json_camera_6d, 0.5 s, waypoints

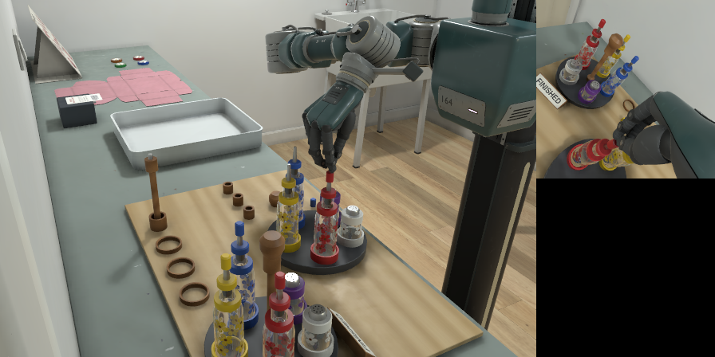R 112 -29 875, -1 88 47, -76 30 -57, 0, tips 15 47 123, 24 52 126, 5 51 125, -10 43 56, -22 42 51. Base. Camera 621, 0 -88 -47
{"arm": {"position": [0.112, -0.029, 0.875], "rotation": [0.648, 0.359, -0.672, -0.762, 0.299, -0.574], "gripper": 0.000, "thumb": [0.015, 0.047, 0.123], "index": [0.024, 0.052, 0.126], "middle": [0.005, 0.051, 0.125], "ring": [-0.010, 0.043, 0.056], "little": [-0.022, 0.042, 0.051]}, "base": [0.000, 0.000, 0.000]}

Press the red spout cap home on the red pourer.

{"arm": {"position": [0.115, -0.007, 0.890], "rotation": [0.648, 0.360, -0.672, -0.762, 0.300, -0.574], "gripper": 0.000, "thumb": [0.015, 0.049, 0.122], "index": [0.023, 0.049, 0.124], "middle": [0.006, 0.048, 0.123], "ring": [-0.010, 0.042, 0.058], "little": [-0.021, 0.041, 0.053]}, "base": [0.000, 0.000, 0.000]}
